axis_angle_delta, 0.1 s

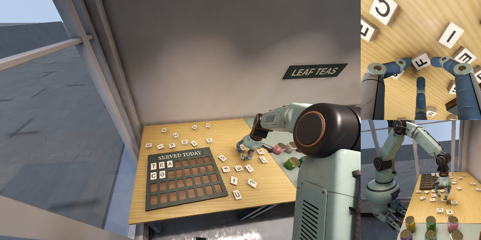R 508 -115 47, 0 0 -100, -40 91 0, 43, tips 0 -29 147, 26 14 147, -25 15 147. Base. Camera 62 220 671, 74 9 -66, 12 -99 0

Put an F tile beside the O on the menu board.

position: -0.1 0.1 -0.4; rotation: -0.73 -0.63 0.26 0.1; thumb: 0.0 0.0 0.0; index: -0.1 0.0 0.0; middle: 0.1 -0.1 0.0
base: 0.0 0.0 0.0
